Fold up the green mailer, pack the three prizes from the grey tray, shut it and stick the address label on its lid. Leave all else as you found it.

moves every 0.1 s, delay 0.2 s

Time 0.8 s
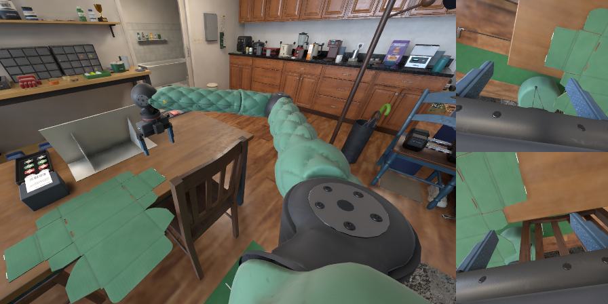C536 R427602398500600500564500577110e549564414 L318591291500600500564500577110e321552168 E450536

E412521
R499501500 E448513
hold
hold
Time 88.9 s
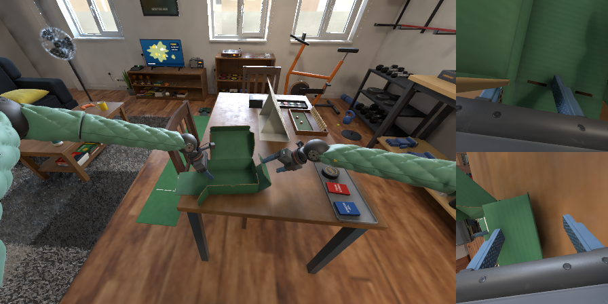C541 R547642390438570536575566502090e678577293 L479659395543590505507502400062e356551339 E500540

R481503497508507503500
R492501498
R498499500
R499499499500500500476
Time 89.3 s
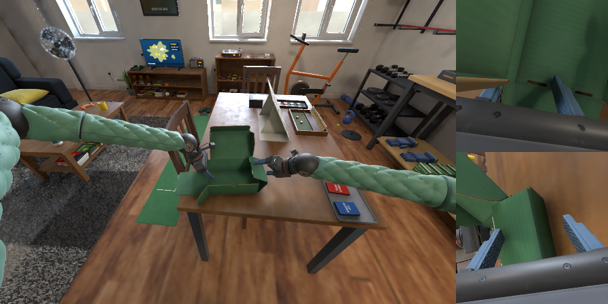C541 R538644389438560551570571502090e676587294 L479659395543590505507502400062e356551339 E500540

R499499499
hold
hold
hold
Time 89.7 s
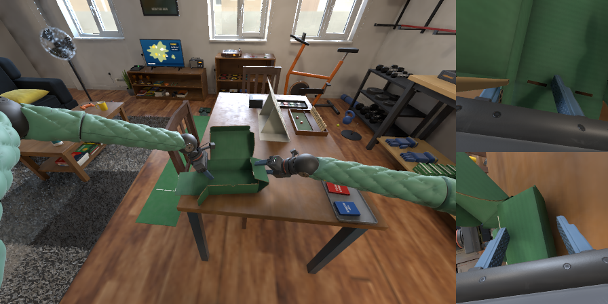C541 R538644389438560551570571502066e676588293 L479659395543590505507502400062e356551339 E500540

hold
R487493500500499500500
R476488500500498500496
R474490500
R481497499500500500493
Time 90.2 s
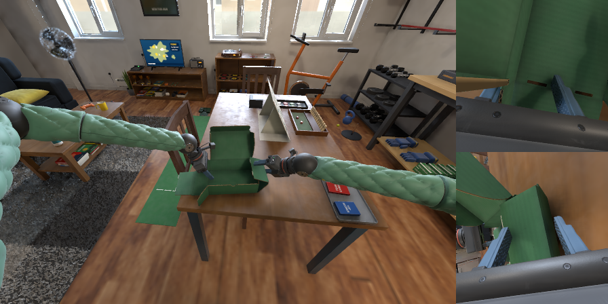C541 R535642390438559551570571503066e675588294 L479659395543590505507502400062e356551339 E500540

R487503499500500495500e488505517
R492507499501500488495e487500521
R496509499501500483500
R498511499501500481492
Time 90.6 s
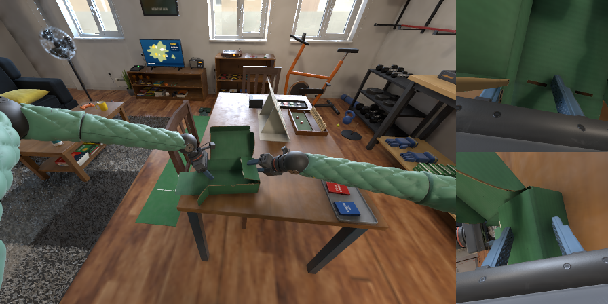C541 R528642390441563550574568503055e671591301 L479659395544590505507502400062e356551339 E500540

R499511499501500482500
R499512499501500483490
R499514499500500482491
R497516499500499482490
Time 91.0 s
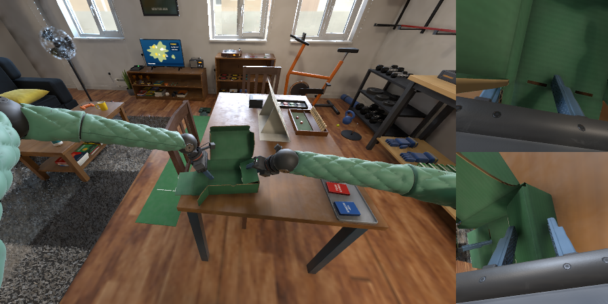C541 R528646390459575552589546504039e666590309 L479659395543590505507502400062e356551339 E500540

R499515499500499481490
R500514500500500481490 L499500499
R501512499501500483490 L492484498
R504511499501500484490 L482465496501499500497e482485485
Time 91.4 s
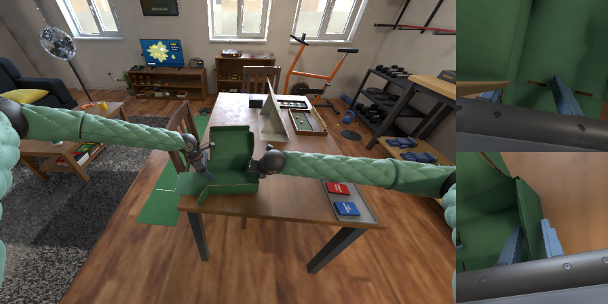C541 R529651390480583553598520505028e658589318 L479659395543590505507502400062e356551339 E500540

R504508499500500489489 L478453492e478480480
R504505499 L481453487500498500471e481480481
L491467473496494503500e489482488
L502479459492489505462e500482497
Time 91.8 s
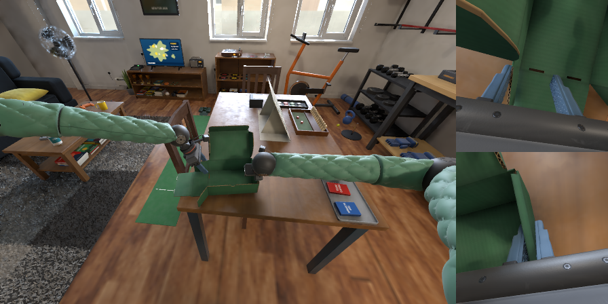C541 R530654389496584553600501505012e652589325 L472645392543590506508503400048e350544332 E500540

R503502501502502498500 L508490452490486506500e505484502
R502503501504501499500 L510494450490485506500e508486505
R501505500506501499500 L512497449492485506500e512488508
R501506500506501499500 L514499449494485506500e515490511
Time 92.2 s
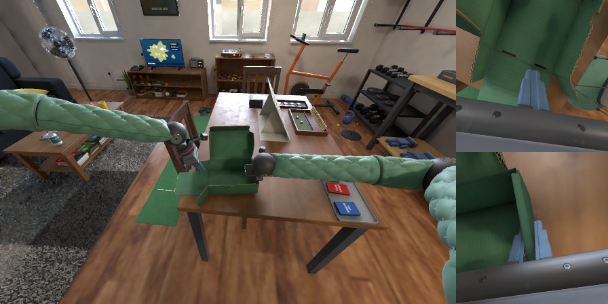C541 R531655389497584555600500505010e652589325 L473637376536593503525493403000e346535329 E500540

R500509499506500499500 L515501449494484506500e516494513
R500511499507500498500 L515502453494485505500e519497515
R500512498 L509502471496491503500
R500513498505500498497 L503500490499497501500
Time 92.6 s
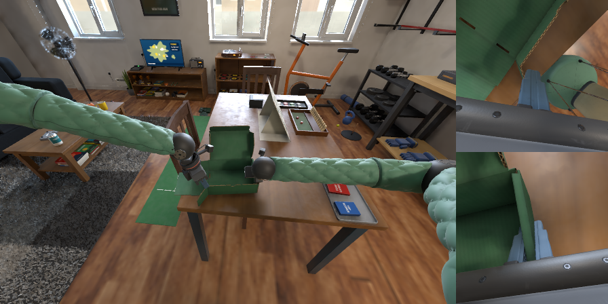C541 R531655390498580560600499505010e652590325 L478637355528596502548488413000e351530332 E500540

hold
R500513498504501498500
hold
hold
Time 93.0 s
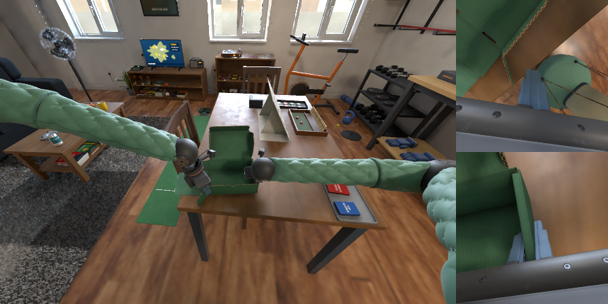C541 R531656390498580560600498505009e651591326 L480638350526597501553487416000e354529334 E500540

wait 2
R501513498505501498519 L501516496500499500500
R501513498505501497500 L500531494
R503512498505500494500 L492534495500499498500
R505510498506500492500 L483525499500499496500e476537485
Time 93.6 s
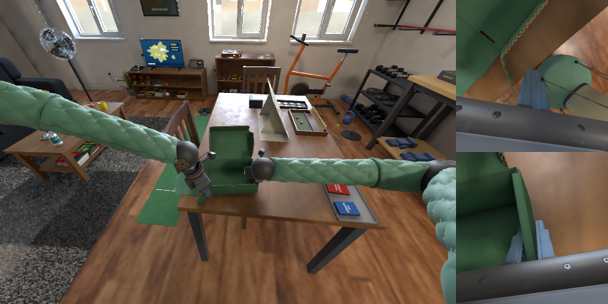C540 R531656390499580560600498505024e651591326 L480642349526597501553487416000e354531335 E500540

R504510499506501493500 L472516503500500495500e463532472
R501509499506501498500 L466509509501500493500e463519466
R499506499506501505500 L471504526500498494500
R498502499506501510472 L481501541499496495500
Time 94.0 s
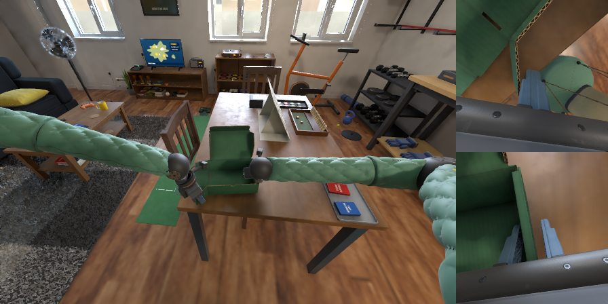C541 R532656390505581559599490506028e650590327 L472652350532595501553484417000e345544329 E500540

R500502500506501508500 L494499541497492497500
R501503500 L504498534496489500500e513500514
Re499503500 L517498528496488504500e528495529
R501504499 L528498524496488507500e541491539
